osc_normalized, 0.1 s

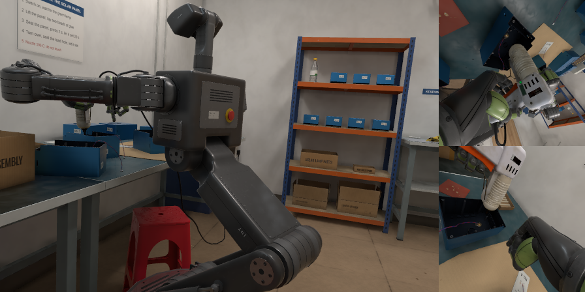R 547 -23 869, 7 10 -99, 64 76 12, 0, tips 21 44 80, 18 48 124, 6 43 75, -10 40 66, -22 39 60. L 475 146 970, -9 -97 21, 8 20 98, 46, tips 15 -17 125, 21 -78 125, 4 -76 125, -13 -74 121, -28 -71 109. Base. Camera -725 845 965, 61 -78 -12, -78 -62 7

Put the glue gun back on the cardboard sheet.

[0.000, 0.000, 0.000, 0.000, 0.000, 0.000, 1.00, 0.000, 0.000, 0.000, 0.000, 0.000, 0.000, 0.000, 0.000, 0.000, 0.000, 0.000, 0.000, 0.000, 0.000, 0.000, 0.005, 0.002, 0.132, -0.006, 0.002, 0.000, 0.33, 0.000, 0.012, 0.000, -0.001, -0.012, -0.001, 0.000, 0.000, 0.000, 0.000, 0.000, 0.000, 0.000, 0.000, 0.000, 0.000, 0.000, 0.000]
